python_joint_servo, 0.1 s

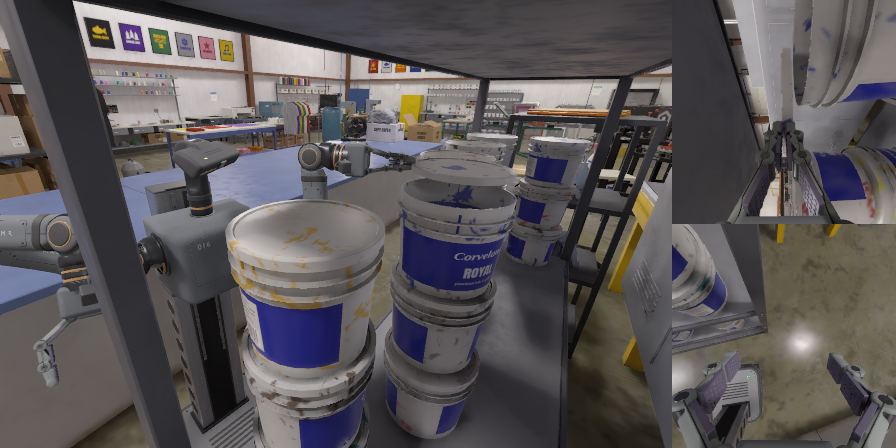R joints 31 121 135 109 -79 -136, 385 -333 1134, 43 -16 -89, -11 -99 12, 106. L joints 72 -12 115 -40 -94 -98, 548 287 1416, 88 48 0, 0 0 -100, 2. Torso joints 632. Camera 922 -334 1557, -64 66 -39, 72 70 1
right.servo_j([0.542, 2.107, 2.353, 1.908, -1.376, -2.375])
right.gripper.move(0.106)
left.servo_j([1.263, -0.203, 2.013, -0.694, -1.642, -1.705])
left.gripper.move(0.002)
torso.move(0.632)

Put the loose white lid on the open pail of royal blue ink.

right.servo_j([0.542, 2.105, 2.353, 1.907, -1.377, -2.375])
left.servo_j([1.255, -0.219, 2.036, -0.510, -1.676, -1.705])
left.gripper.move(0.000)
